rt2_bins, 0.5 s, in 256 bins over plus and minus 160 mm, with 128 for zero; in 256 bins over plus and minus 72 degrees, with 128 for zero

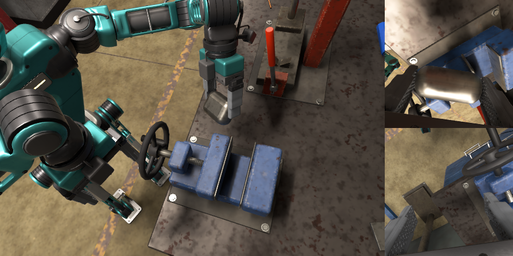R 410 10 241, 0 0 -100, 0 100 0, 94. L 458 292 170, 24 -33 -91, 91 -25 33, 84. Camera 659 40 680, -37 28 -89, 77 63 -13

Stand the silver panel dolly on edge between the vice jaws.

0 128 128 128 128 128 128 0 185 87 150 174 119 82 92
